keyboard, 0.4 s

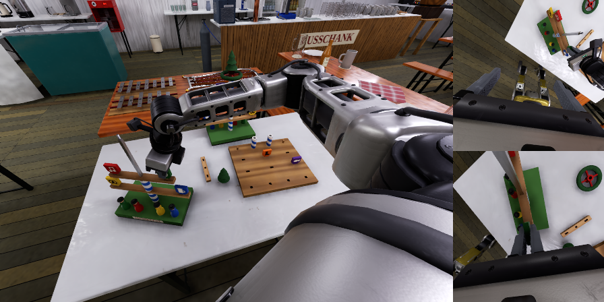R -181 386 299, -31 95 6, 14 -1 99, 9. L -306 95 119, 0 100 0, 79 0 61, 110. Base. Head -38 45. Camera 597, 0 71 71, 100 0 0

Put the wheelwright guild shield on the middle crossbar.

R> d1 f7 j2 x9
